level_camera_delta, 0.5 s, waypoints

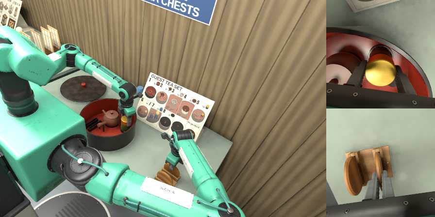R 174 844 555, 0 100 1, 58 -1 82, 7. L -85 845 828, 0 100 0, 58 0 -82, 55. Base. Camera 929, 10 66 75, 99 -15 0

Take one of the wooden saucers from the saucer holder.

R500501500500500500493 L500510500500500500487 B500500500
